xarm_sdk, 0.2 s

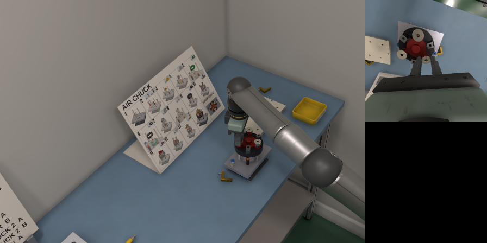R 634 184 154, 0 0 -100, -63 78 0, 23. Base. Camera -197 790 1256, 64 -31 -70, -51 -85 -9
arm.set_servo_cartesian([633.5, 183.5, 153.8, 180.0, 0.1, -140.9])
arm.set_gripper_position(181)
base.move(0.0, 0.0, 0.0)

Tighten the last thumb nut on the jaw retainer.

arm.set_servo_cartesian([633.5, 183.6, 152.8, 180.0, 0.1, -141.4])
arm.set_gripper_position(297)
base.move(-0.1, 0.1, 0.0)
